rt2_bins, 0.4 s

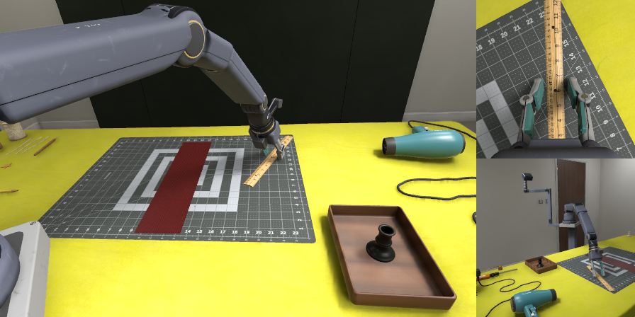R 695 351 782, 43 27 -86, 53 -85 0, 40. Camera 283 -235 1192, 38 77 -51, 88 -48 -6

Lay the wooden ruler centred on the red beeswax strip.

0 128 128 128 128 129 128 174
